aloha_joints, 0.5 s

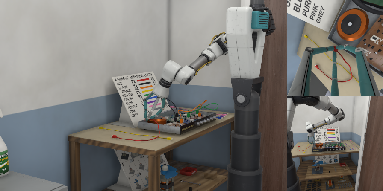R joints 73 44 -112 118 30 -67 -84, 571 -128 911, 48 0 -88, -88 1 -48, 10, tips 0 -10 197, 11 5 198, -11 4 198. Torso joints 495. Base. Camera -606 1649 1345, 55 -82 -15, -83 -56 0
[1.279, 0.767, -1.962, 2.065, 0.518, -1.166, -1.468, 0.05, 0.000, -0.010, 0.197, 0.011, 0.005, 0.198, -0.011, 0.004, 0.198, 0.495, 0.000, 0.000, 0.000]

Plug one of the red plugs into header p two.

[1.224, 0.793, -1.988, 2.047, 0.351, -1.122, -1.444, 0.00, 0.000, -0.010, 0.198, -0.002, 0.002, 0.195, 0.002, 0.002, 0.194, 0.495, 0.000, 0.000, 0.000]
